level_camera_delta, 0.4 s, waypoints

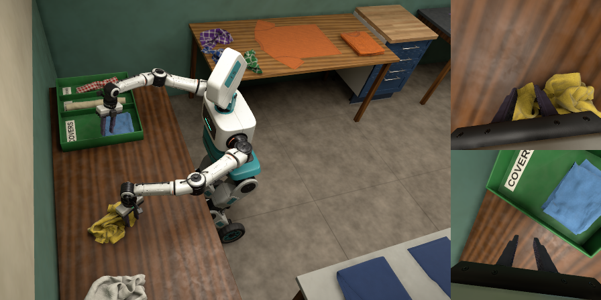R -465 1446 1349, -16 97 -20, 71 26 66, 40. L -264 1591 899, 0 100 0, -62 0 -78, 46. Base. Camera 1606, 9 74 66, 99 -12 0

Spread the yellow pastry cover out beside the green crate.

R500500500 L499505499500500500493 B500500500
